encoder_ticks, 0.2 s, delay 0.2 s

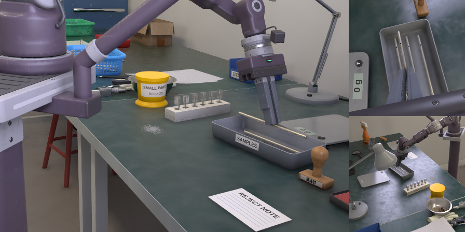R joints 9 81 -47 59 30 55 -97, 494 -354 69, -23 -32 -92, -82 57 0, 6. Camera -510 -431 373, 91 28 -30, 31 -95 4
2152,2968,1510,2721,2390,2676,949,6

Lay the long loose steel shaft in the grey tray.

2154,2981,1515,2715,2392,2665,953,0
